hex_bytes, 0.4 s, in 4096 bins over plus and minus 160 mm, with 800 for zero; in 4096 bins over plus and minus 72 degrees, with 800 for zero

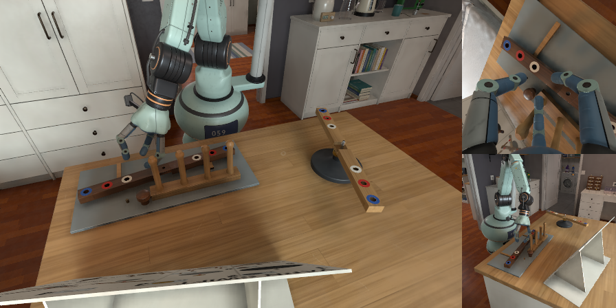R -239 418 510, -42 88 -22, 78 47 40, 47, tips 0 -32 146, 27 15 146, -27 15 146. Base. Camera 515, 0 63 78, 100 0 0

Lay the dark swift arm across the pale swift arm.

80F8E69B3800800800AC4800800800800800800800800800800800800
